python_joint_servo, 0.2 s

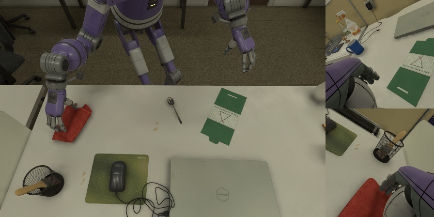R joints 8 19 55 119 25 -81 10, 271 -552 49, 0 0 -100, 68 -73 0, 88, tips 15 -5 124, 21 98 125, 4 99 125, -12 99 122. L joints 55 28 -30 132 18 -106 41, 465 130 143, 0 0 -100, -100 0 0, 96, tips 15 12 123, 21 -106 124, 4 -106 125, -13 -107 122. Torso joints 395. Base. Camera 782 -432 718, -43 28 -86, 55 83 -1
right.servo_j([0.138, 0.325, 0.968, 2.081, 0.440, -1.422, 0.168])
right.gripper.move(0.088)
right.move_thumb(0.015, -0.005, 0.124)
right.move_index(0.021, 0.098, 0.125)
right.move_middle(0.004, 0.099, 0.125)
right.move_ring(-0.012, 0.099, 0.122)
left.servo_j([0.955, 0.490, -0.516, 2.298, 0.321, -1.853, 0.724])
left.gripper.move(0.096)
left.move_thumb(0.015, 0.012, 0.123)
left.move_index(0.021, -0.106, 0.124)
left.move_middle(0.004, -0.106, 0.125)
left.move_ring(-0.013, -0.107, 0.122)
torso.move(0.395)
base.move(0.000, 0.000, 0.000)

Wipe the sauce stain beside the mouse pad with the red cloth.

right.servo_j([0.135, 0.303, 0.951, 2.050, 0.424, -1.369, 0.155])
